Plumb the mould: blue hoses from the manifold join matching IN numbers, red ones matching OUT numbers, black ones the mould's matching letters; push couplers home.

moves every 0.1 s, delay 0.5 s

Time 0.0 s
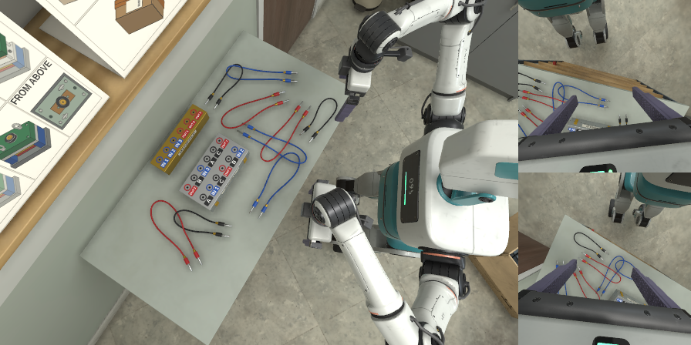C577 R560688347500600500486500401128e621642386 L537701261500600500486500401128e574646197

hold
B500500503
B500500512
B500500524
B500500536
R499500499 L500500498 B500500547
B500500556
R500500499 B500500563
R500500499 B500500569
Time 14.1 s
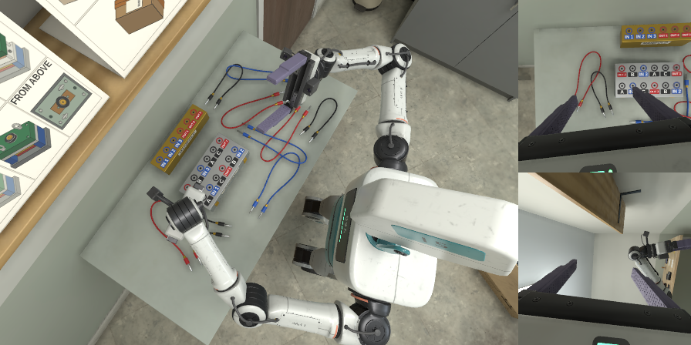C577 R505642314445460427482591464128e607699386 L445715265476597510540500592128e496690205

R498541492529498509500e488494500
R494540498528499508500e489493500
R491538504526500507500e490491499
R489535509525502507500
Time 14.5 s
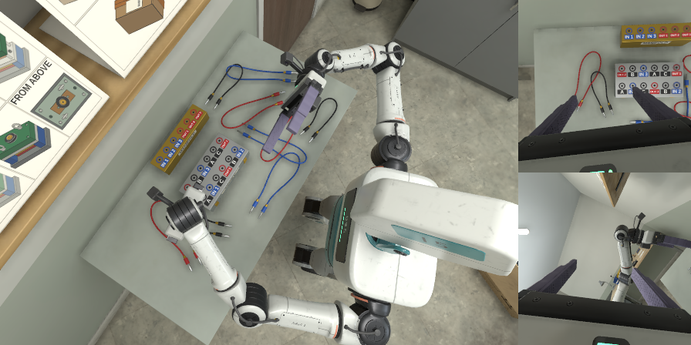C577 R511655299459485410462592502128e601698387 L445715265476597510540500592128e496690205

R488531513525503506500
R487527516524503505500
R485523519522504505500
R486520521520505505500e495490498
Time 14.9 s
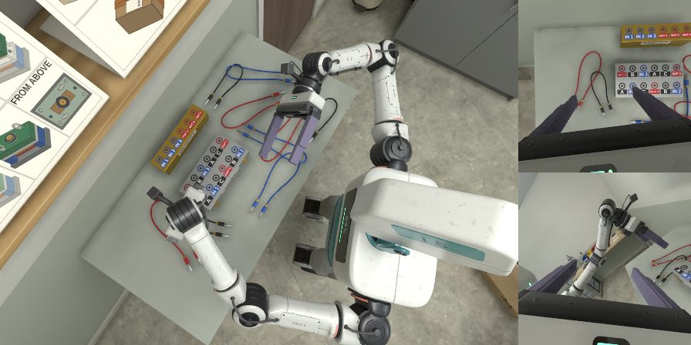C577 R511673294461519410448577538128e595695387 L445715265476597510540500592128e496690205

R487515522518505504500
R487511522517505504500
R487509522516505503500
R489506521514505503500
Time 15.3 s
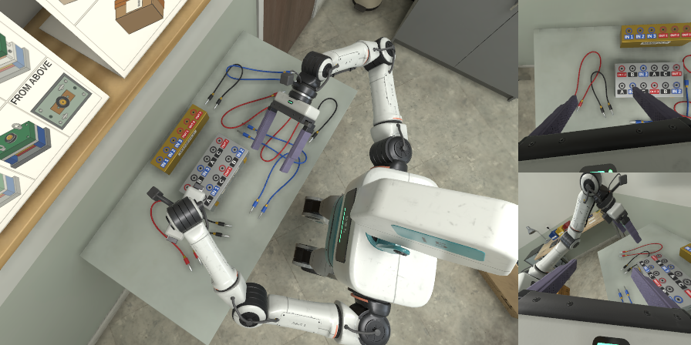C577 R505687300455546424444552564128e591692386 L445715265476597510540500592128e496690205

R491504519512504503500
R492502517510504503500e500494499
R493501515508504502500e500492498
R495500512507503501500
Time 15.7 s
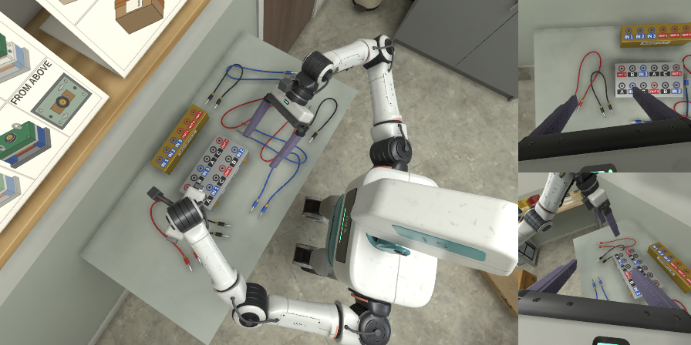C577 R500693308448561440445530578128e589688386 L445715265476597510540500592128e496690205

R496500509506502501500
R497500506504502501500
R499500504
hold
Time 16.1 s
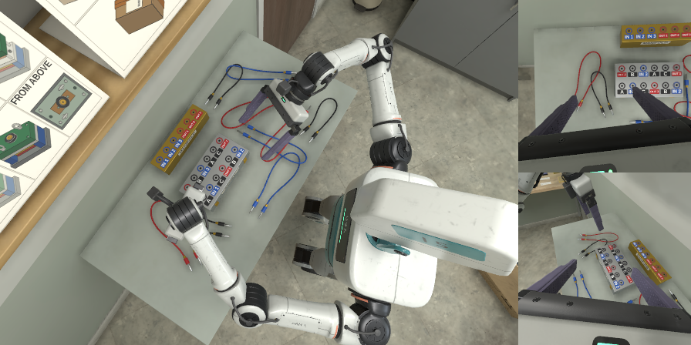C577 R495696318440569459451509587128e587686385 L445715265476597510540500592128e496690205

hold
hold
R500500499500500500460 L500506500500500500460
R500500500500500500460 L499514501500500500460
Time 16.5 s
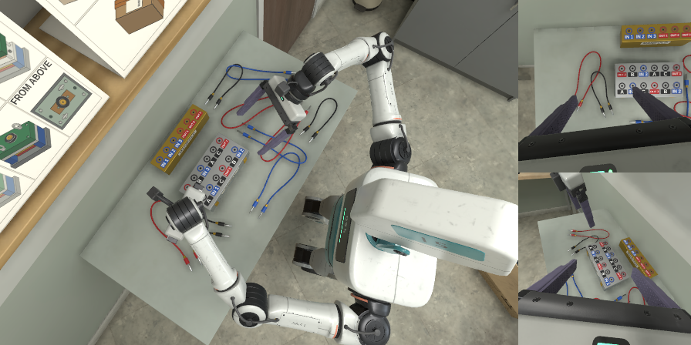C577 R493696322438571467454500589128e587684384 L445715265476597510540500592128e496690205

R499500500500500500460 L498526501500500500460e497509490
R499500500500500500460 L497537501500500500460e497512483
R500500500500500500460 L497542501500500500460e497517487
R500500500500500500462 L497541501500500499462
